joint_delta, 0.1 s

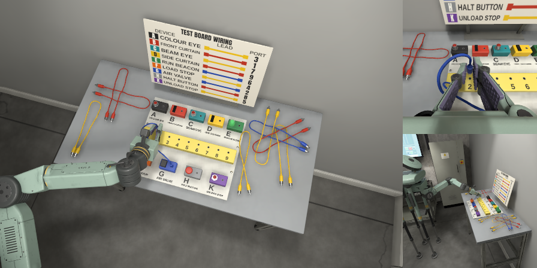R joints -46 103 86 107 129 75 -78, 893 -34 972, 80 14 -58, 17 -99 -1, 13. Torso joints 603. Base. Camera 610 -362 2020, 30 15 -94, 43 -90 -1

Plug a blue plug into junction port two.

R501490511504514498492495
